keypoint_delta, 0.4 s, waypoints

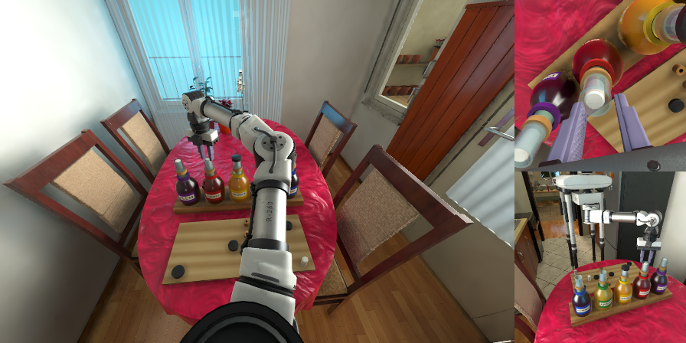R -209 414 591, 0 100 1, 94 1 -35, 31. Base. Head -11 40. Camera 1463, 0 64 77, 100 0 0

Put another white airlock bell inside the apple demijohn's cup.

R560482446494500502505500498
